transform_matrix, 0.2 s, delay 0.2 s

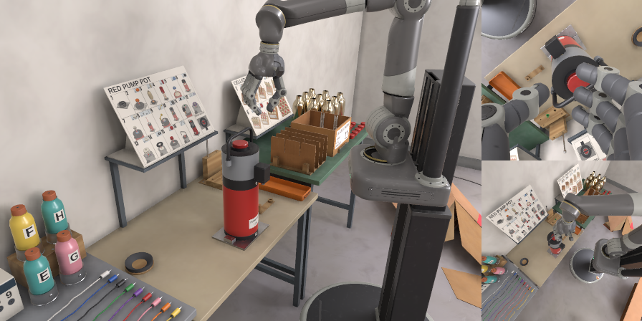R 469 52 535, 9 1 -100, 87 49 8, 29, tips 0 -27 176, 30 25 178, 0 25 178, -30 25 178. Base. Camera 287 1308 930, 18 -89 -42, -98 -20 -1
matrix: -0.488 0.868 0.094 0.469 0.872 0.490 0.005 0.052 -0.042 0.084 -0.996 0.535; gripper: 0.029; thumb: 0.000 -0.027 0.176; index: 0.030 0.025 0.178; middle: 0.000 0.025 0.178; ring: -0.030 0.025 0.178
base: 0.000 0.000 0.000

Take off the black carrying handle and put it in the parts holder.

matrix: -0.079 0.952 0.297 0.497 0.995 0.096 -0.041 0.051 -0.068 0.292 -0.954 0.510; gripper: 0.030; thumb: 0.000 -0.028 0.176
